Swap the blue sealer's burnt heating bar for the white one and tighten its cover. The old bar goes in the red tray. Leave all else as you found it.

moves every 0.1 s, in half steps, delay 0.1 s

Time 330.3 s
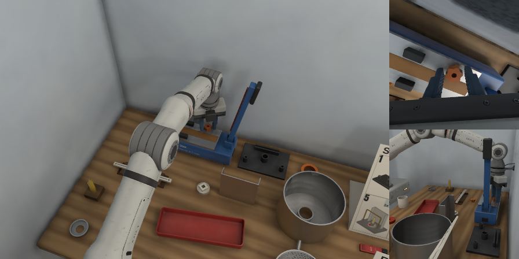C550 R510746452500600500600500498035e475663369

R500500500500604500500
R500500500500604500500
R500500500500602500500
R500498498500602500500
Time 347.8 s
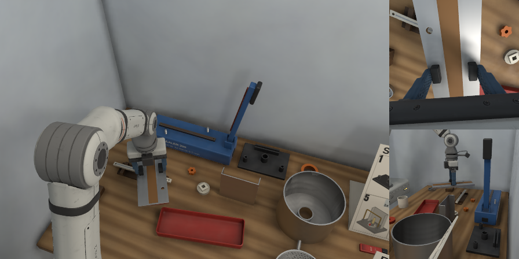C550 R460738397500600501600500501076e447616328

R447540409498562500500
R452552416500542502500
R457564427500518500500
R469572450498504500500
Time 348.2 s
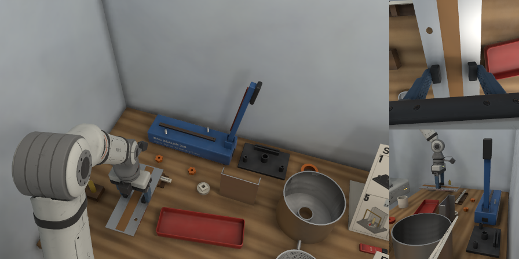C550 R450748379500600501594500465076e443614325

R482572472
R494558489
R499540496
R500518500
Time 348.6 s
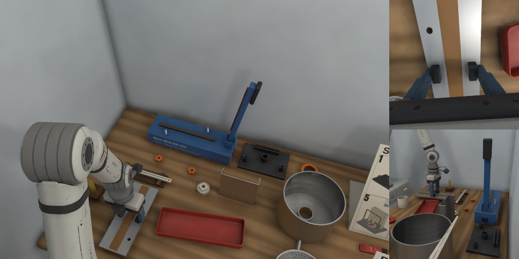C550 R446762373500600500593500464076e443620335

hold
hold
hold
R500500500500500500516
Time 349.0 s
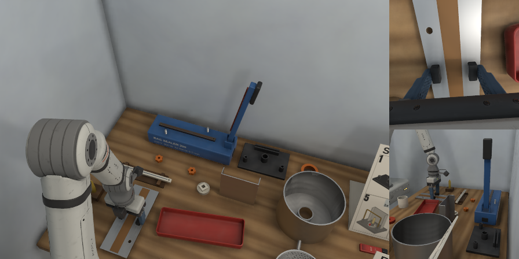C550 R446764374500600500593500464076e443620336

hold
hold
hold
hold
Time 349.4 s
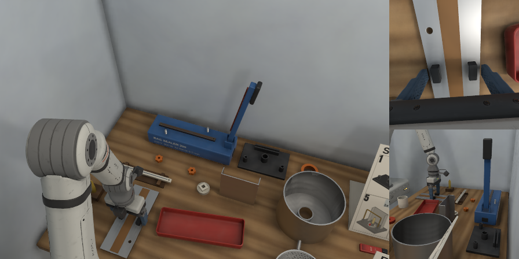C550 R446764374500600500593500464092e443620336

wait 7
R500484500
R502466500500498500460
R505444503502488500460
R510432511500476500460
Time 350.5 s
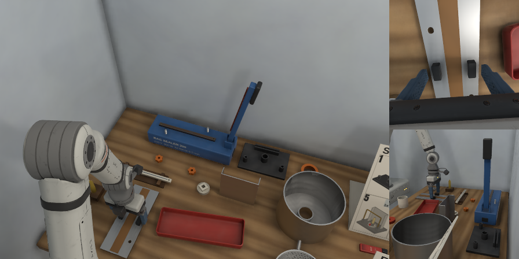C550 R446759374500600500594500466092e443617330

R522430529500468500460
R535438546500464500460
R545446558500462500461
R547452562498460500500
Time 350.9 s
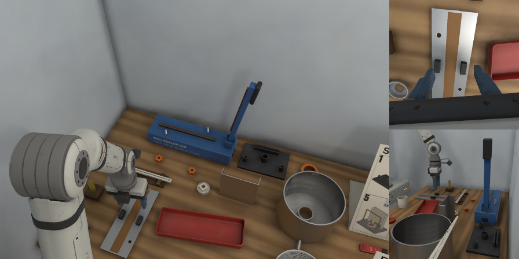C550 R452745380500600501599500489058e445614323

R549458564500460500500
R550464566500462500500
R552466567500462500500
R552468569500462498500
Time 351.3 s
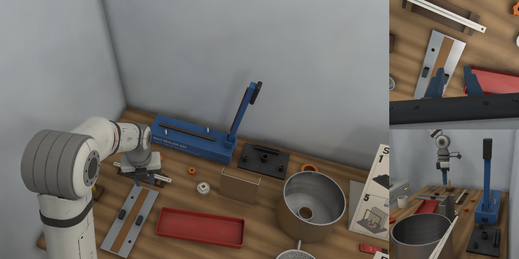C550 R462737394500600500599500517032e449616327

R552468569500460498500
R552470569500460500500
R552472569502462500500
R552474569502462500500
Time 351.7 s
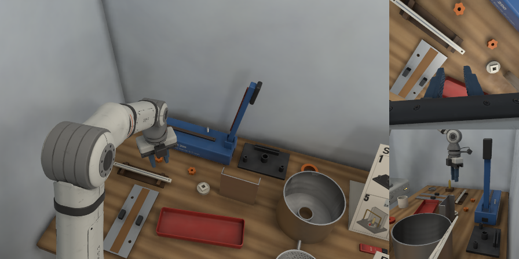C550 R473730408500600500590500544032e454620335

R552472569500460500500
R555474571500460500500
R555476571502462500500
R553476571502462500500
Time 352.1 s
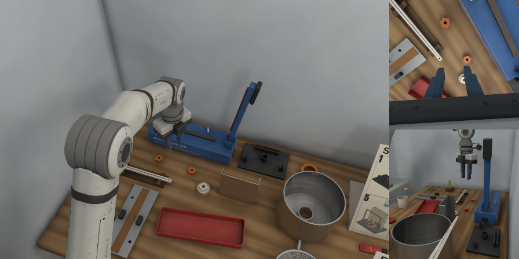C550 R485725423500600500574500568032e459627344

R553476571502462498500
R553478571500462498500
R550480566500464500500
R547482560502466500500
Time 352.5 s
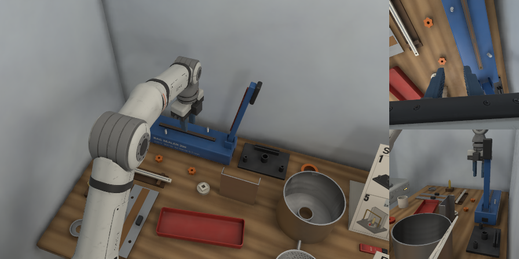C550 R496720437500600500552500585032e465638354

R537486547502474500500
R525490533500482500500
R512496516
hold
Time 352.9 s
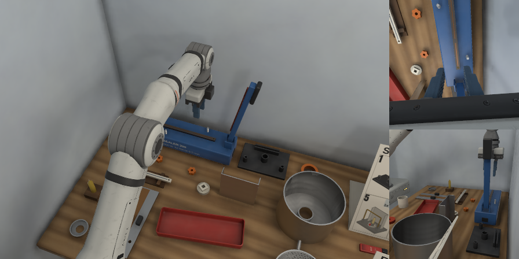C550 R503717446500600500537500593032e469646361

R500498498502500500500
hold
hold
R498514502
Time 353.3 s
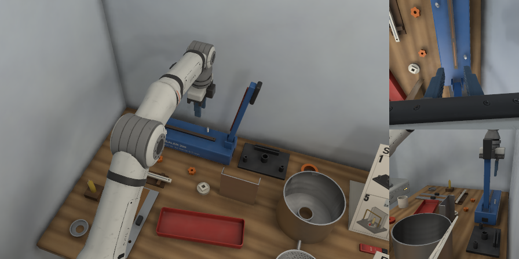C550 R503717446500600500537500593032e469646360

R496532503
R492558503
R490576503
R488592504
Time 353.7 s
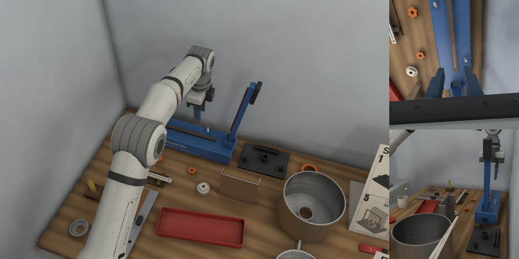C550 R502725447500600501537500593032e469648362

R488596504
R490586501
R494568501
R498548500
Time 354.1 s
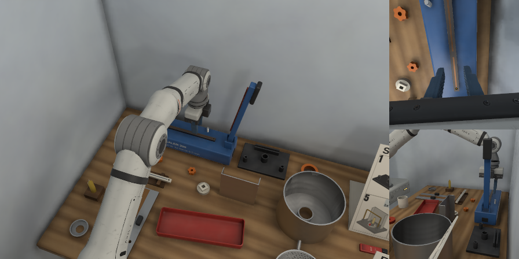C550 R500744447500600500537500593032e470654366

R500532500
R500516498
hold
hold
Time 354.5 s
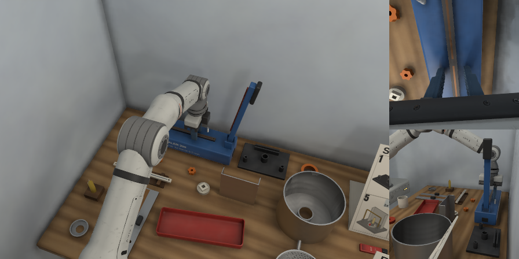C550 R500750447500600501537500593032e470655367

R502498500500500500468
hold
hold
hold
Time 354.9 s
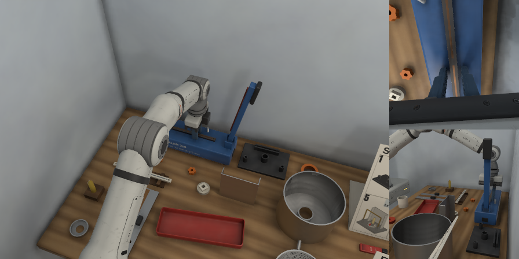C550 R500750447500600501537500593014e470655367

hold
hold
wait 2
R500486500
R500470500
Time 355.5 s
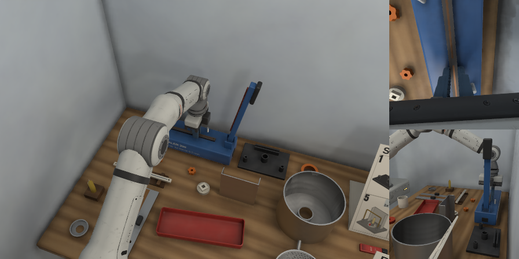C550 R500749447500600500537500593012e470655367

R499452496500498500500
R502444488
R510434468500496500500
R514430445500496500500
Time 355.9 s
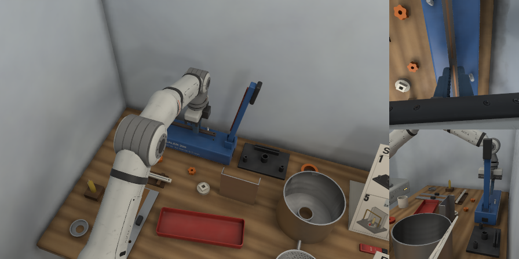C550 R501738445500600501535499594012e469648362

R520434424500496500500
R522446412500494500500
R525460404498494500500
R526468399498494500500
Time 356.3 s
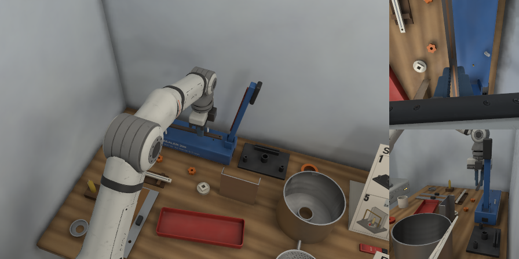C550 R505727427500600501531499595012e469634348

R528478397498494500500
R527486395500494500500
R527494395500494500500
R527500395498494500500
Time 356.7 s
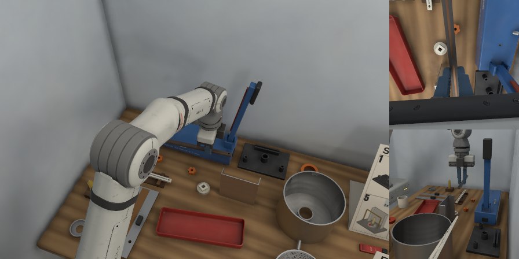C550 R511724405500600501527499596012e468623333

R527508395498494500500
R526514397
R526518397500496500500
R526526399500494500500
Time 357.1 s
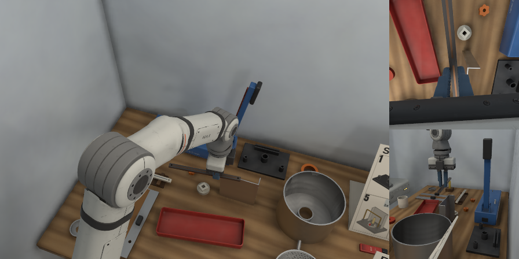C550 R516727384500600501524499597012e468617322

R527536403498494500500
R523544410498494498500
R520550426500494498500
R514552445500496500500
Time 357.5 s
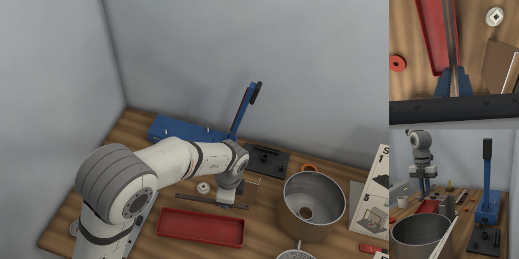C550 R521735365500600501519499598012e470616316

R508544469
R504532485500498500500
R501518494
hold
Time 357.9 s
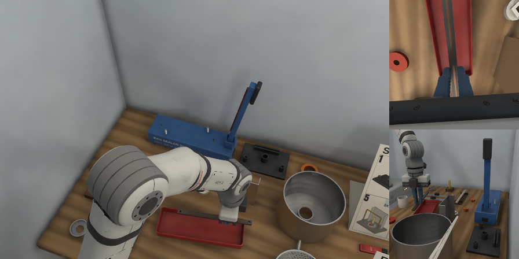C550 R522743361500600501518499598012e474618317

hold
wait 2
R488508502
R477520505
R463534507
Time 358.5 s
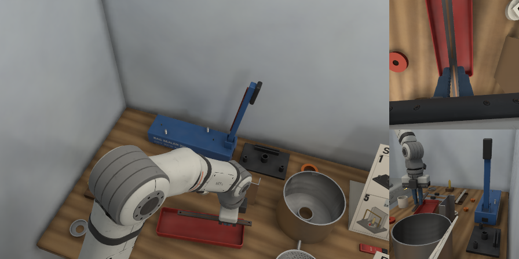C550 R521744361500600501518499598012e474618318

R456548506
R462560505
R476566503
R488558502
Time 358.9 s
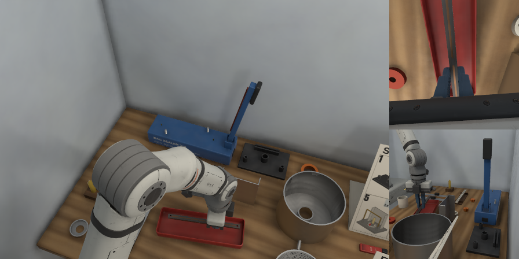C550 R513755363500600501518499598012e476621324

R496546501
R500534500
R500526500
R500514498
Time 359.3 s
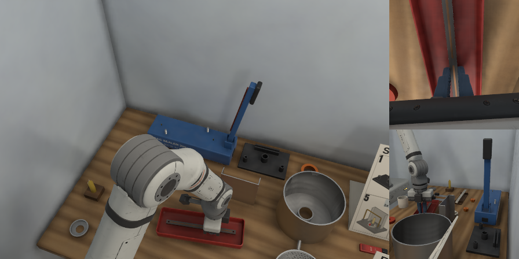C550 R512764363500600501518499598012e480625329

hold
hold
hold
R500500500498500500514
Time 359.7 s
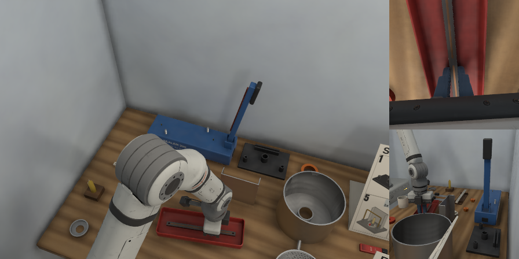C550 R512765363500600501518499598012e480626329

hold
hold
hold
hold
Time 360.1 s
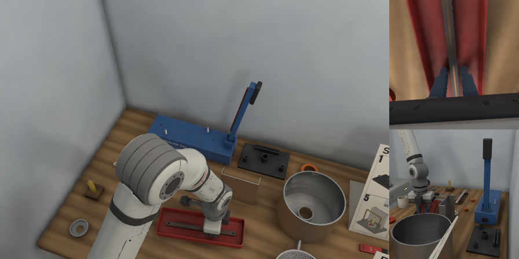C550 R512766363500600500518500598026e481626329

hold
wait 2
R500482500
R500464500502500500506
R498446502
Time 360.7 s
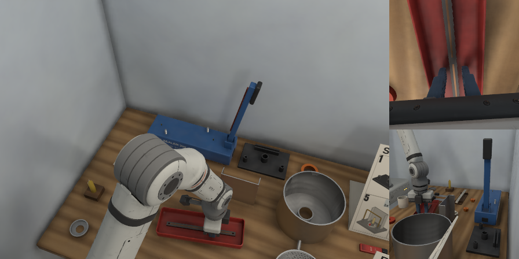C550 R512762363500600501518499598026e479624327

R493436507500502500500
R473430526498504500500
R454432547498506500500
R436440564500506500500
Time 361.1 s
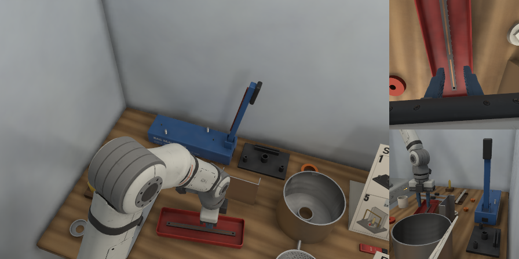C550 R507748368500600500521500598032e469618322

R430450573500508500500
R424458575500508500500
R422464578500508502500
R420466578500508502500
